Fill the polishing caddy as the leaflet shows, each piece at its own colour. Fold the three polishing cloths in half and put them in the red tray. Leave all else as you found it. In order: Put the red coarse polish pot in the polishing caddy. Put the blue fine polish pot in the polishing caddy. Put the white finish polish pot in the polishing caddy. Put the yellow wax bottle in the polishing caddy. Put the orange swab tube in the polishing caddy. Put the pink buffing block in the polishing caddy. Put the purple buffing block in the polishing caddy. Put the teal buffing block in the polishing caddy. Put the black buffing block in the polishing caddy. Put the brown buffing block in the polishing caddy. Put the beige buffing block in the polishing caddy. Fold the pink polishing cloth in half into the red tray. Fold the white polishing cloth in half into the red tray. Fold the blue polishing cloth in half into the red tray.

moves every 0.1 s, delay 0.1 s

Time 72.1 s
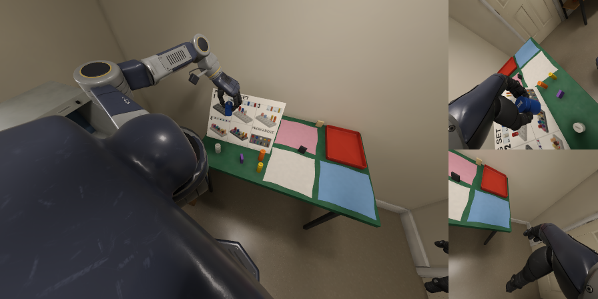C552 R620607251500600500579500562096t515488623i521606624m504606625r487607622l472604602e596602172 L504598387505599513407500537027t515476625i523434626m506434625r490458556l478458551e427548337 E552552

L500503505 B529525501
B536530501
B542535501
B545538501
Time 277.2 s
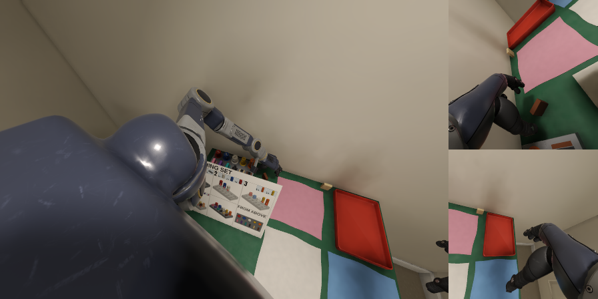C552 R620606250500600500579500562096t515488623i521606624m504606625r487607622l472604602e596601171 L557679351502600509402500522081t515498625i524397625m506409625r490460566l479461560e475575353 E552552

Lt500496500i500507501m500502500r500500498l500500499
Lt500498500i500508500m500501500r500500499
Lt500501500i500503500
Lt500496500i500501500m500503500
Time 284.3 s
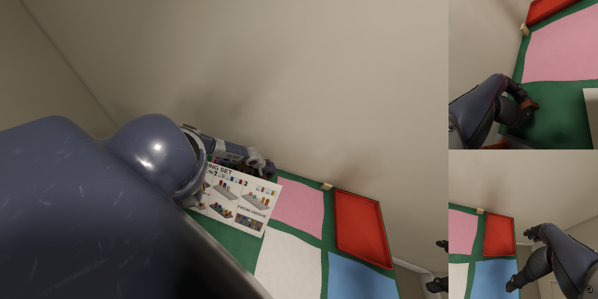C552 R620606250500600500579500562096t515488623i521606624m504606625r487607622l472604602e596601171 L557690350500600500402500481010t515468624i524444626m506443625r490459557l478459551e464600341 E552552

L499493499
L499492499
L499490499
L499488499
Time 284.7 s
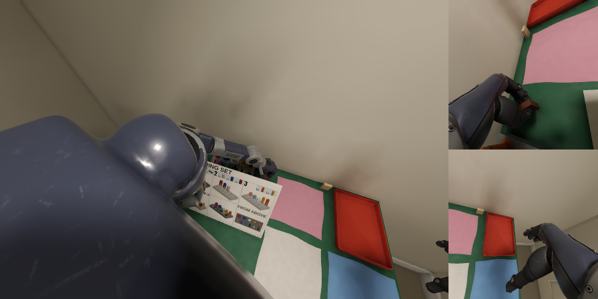C552 R620606250500600500579500562096t515488623i521606624m504606625r487607622l472604602e596601171 L557687350500600500402500481010t516468624i524444626m506444625r490458556l478459551e462599342 E552552

L497487500500504500500e499485509
L494486501500508500500e501475515
L491486501500511500500e501471516
L488487501500512500500e498476511
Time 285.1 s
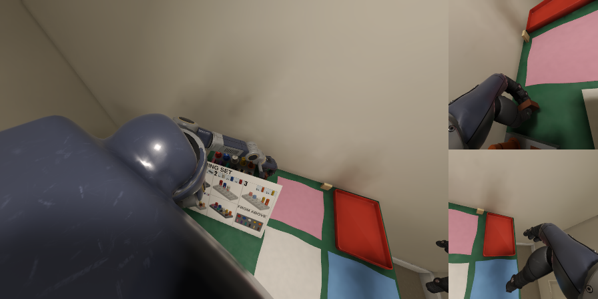C552 R620606250500600500579500562096t515488623i521606624m504606625r487607622l472604602e596601171 L556682350500600500401500487010t516468624i524444626m506444625r490458556l478459551e461593345 E552552

L484489502500513500500e491487504
L480492502499514500500e484499496
L478494502499514500500
L476494502499514500500
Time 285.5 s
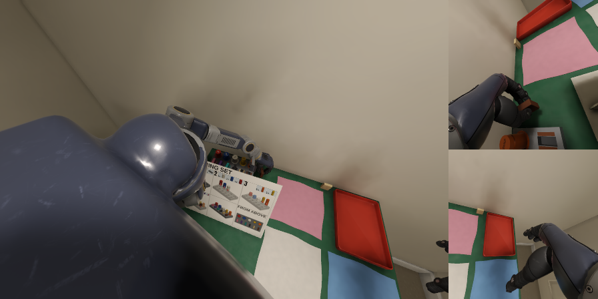C552 R620606250500600500579500562096t515488623i521606624m504606625r487607622l472604602e596601171 L549677351499600500400499507010t516468624i524444626m506444625r490458556l478459551e457587347 E552552

L475496501499513500500
L476497501499512500500
L479499501499510501500
L482500501500507501500
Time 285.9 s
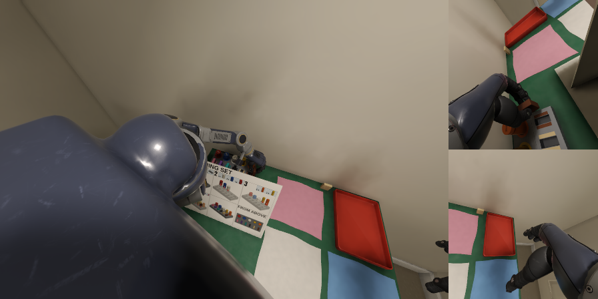C552 R620606250500600500579500562096t515488623i521606624m504606625r487607622l472604602e596601171 L539676352500600498403500526010t516468624i524444626m506444625r490458556l478459551e449591342 E552552

L489500500500504500500
hold
hold
hold
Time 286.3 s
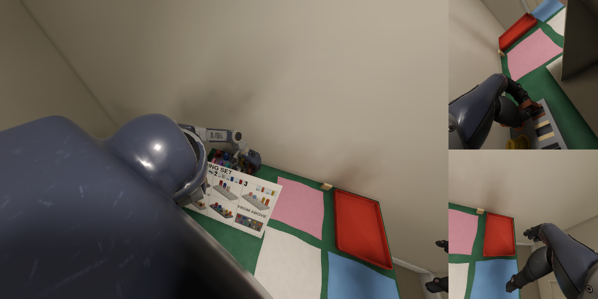C552 R620606250500600500579500562096t515488623i521606624m504606625r487607622l472604602e596601171 L534676352499600498405500533010t516468624i524444626m506444625r490458556l478459551e446591341 E552552

L499504500500501500500
L499510500499502499500
L499513500499502499500e506510498
L499512500499502499500e506508498
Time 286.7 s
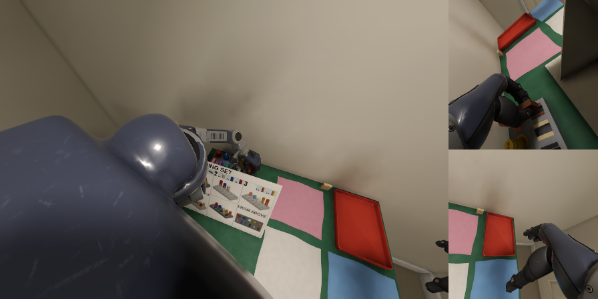C552 R620606250500600500579500562096t515488623i521606624m504606625r487607622l472604602e596601171 L534678353500600497406501534010t516468624i524444626m506444625r490458556l478459551e447593340 E552552

hold
L499501499
L499500499
hold
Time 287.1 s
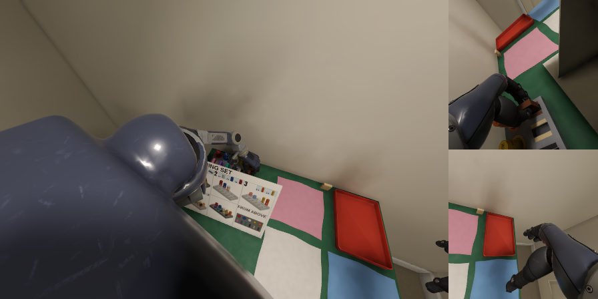C552 R620606250500600500579500562096t515488623i521606624m504606625r487607622l472604602e596601171 L534681353501600496407502536010t516468624i524444626m506444625r490458556l478459551e448596339 E552552

hold
L500501499
L500502499
L500503499
L499503499
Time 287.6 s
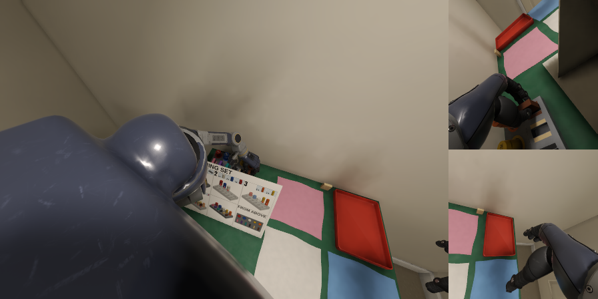C552 R620606250500600500579500562096t515488623i521606624m504606625r487607622l472604602e596601171 L534682353500600496407502536010t516468624i524444626m506444625r490458556l478459551e448596339 E552552

L499503499
L500503499
L500503499
L500503499
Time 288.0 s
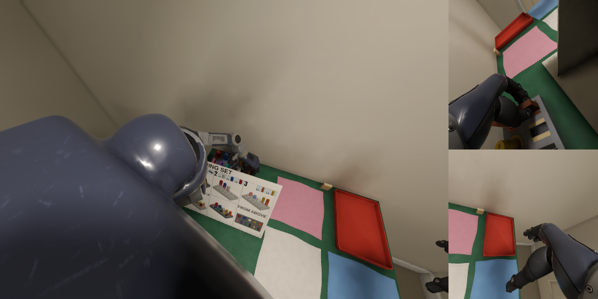C552 R620606250500600500579500562096t515488623i521606624m504606625r487607622l472604602e596601171 L534684353500600496407502536010t516468624i524444626m506444625r490458556l478459551e449597339 E552552

L500503499
L499503499
L499503499
L500503499
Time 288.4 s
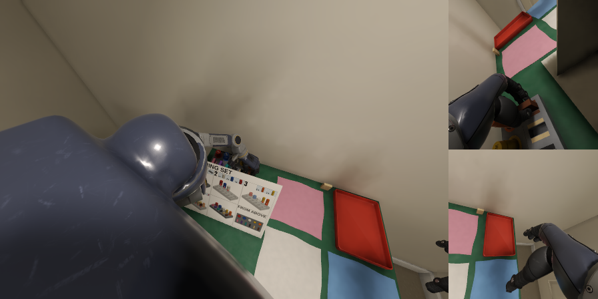C552 R620606250500600500579500562096t515488623i521606624m504606625r487607622l472604602e596601171 L534685353500600496407502536010t515468624i524444626m506444625r490458556l478459551e449598338 E552552

L500503499t501486496r500499499
L500503499
L499503499
L499503499
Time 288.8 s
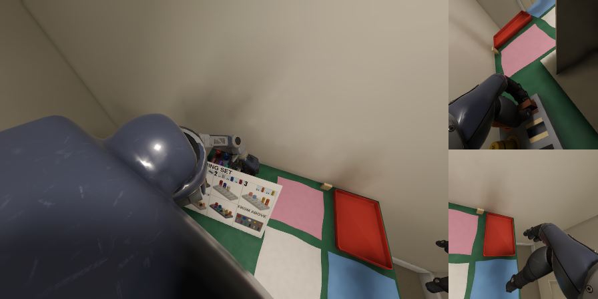C552 R620606250500600500579500562096t515488623i521606624m504606625r487607622l472604602e596601171 L534687353500600496407502536010t515468624i524444626m506444625r490457556l478459551e450600337 E552552

hold
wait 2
Lt502490497i499506498m500505497
Lt500497499i500502499m500502499
Lt500501500i500499500m500499500
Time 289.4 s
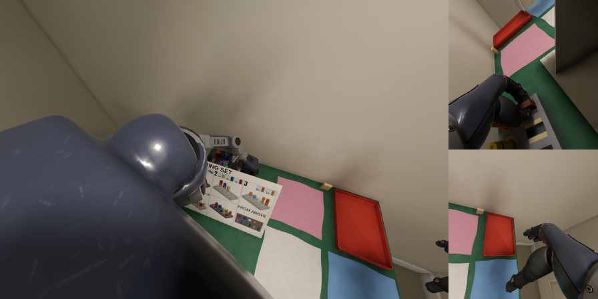C552 R620606251500600500579500562096t515488623i521606624m504606625r487607622l472604602e596601171 L534688353500600496407502536010t515468624i524444626m506444625r490457556l478459551e450600337 E552552

Lt500502500i500498500m500498500
Lt500503500i500496500m500496500
Lt500503500
Lt500502500i500496500m500496500r500500501l500500501
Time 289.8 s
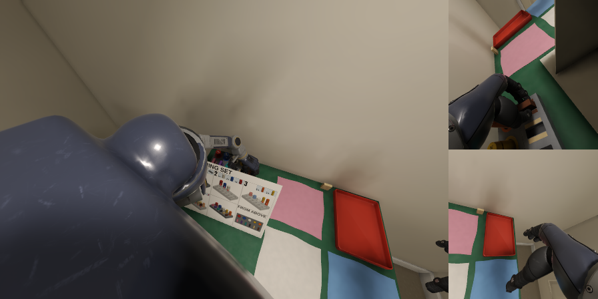C552 R620606250500600500579500562096t515488623i521606624m504606625r487607622l472604602e596601171 L534688353500600496407502536016t515471624i524441625m506441625r490457556l478459551e450600337 E552552

Lt500499500i500496500m500496500r500500503l500500503
Lt500498500r500501504l500501503
Lr500502507l501502505
Lr500501504l500501503
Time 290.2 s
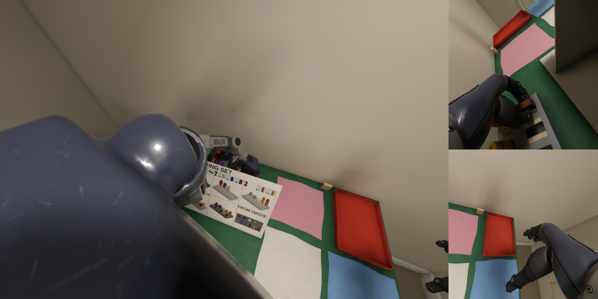C552 R620606250500600500579500562096t515488623i521606624m504606625r487607622l472604602e596601171 L534688353500600496407502536020t515471624i524437625m506437625r490458559l478459553e450600337 E552552

Lr500499503l500500503
Lr500500502l500500502
hold
hold
L500493500r500501502l500500501
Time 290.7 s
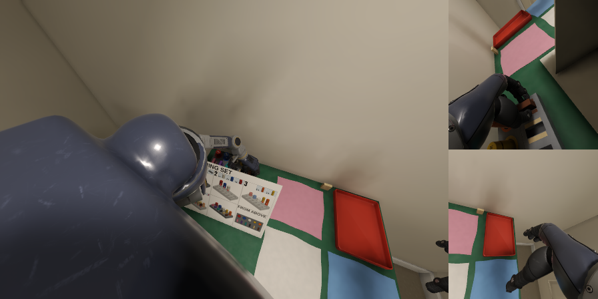C552 R620606250500600500579500562096t515488623i521606624m504606625r487607622l472604602e596601171 L534688353500600496407502536019t515470624i524436625m506436625r490459564l478460558e450600337 E552552

L500486500i499499500
L499482499e494488506
L500480498500499500500t500505500i500495500m500495500l501501501e494486507
L505481500501495500500t500507500i500494500m500493500e496486507
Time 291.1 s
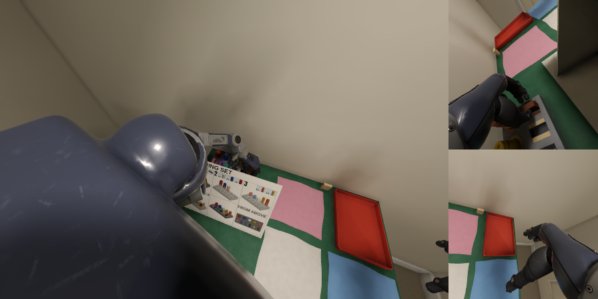C552 R620606250500600500579500562096t515488623i521606624m504606625r487607622l472604602e596601171 L534683353500600496407502536020t515470624i523436625m506436625r490460566l478460559e448597339 E552552

L510483501502492500500t500504500i500496500m500496500
L513486501502492500500t500507500i500493500m500493500
L513490501502494500500
L508495501
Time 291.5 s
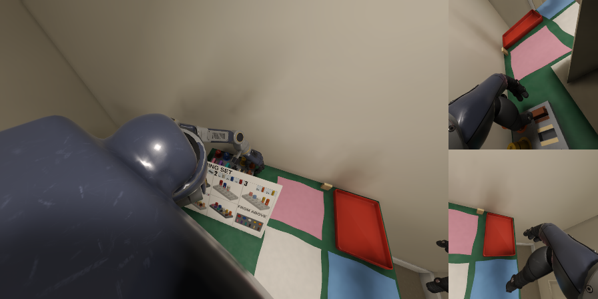C552 R620606250500600500579500562096t515488623i521606624m504606625r487607622l472604602e596601171 L539675353500600499403501526035t515478624i524428626m506428625r490460566l479461560e448590343 E552552

hold
hold
L499499499
B500500499
B503498490
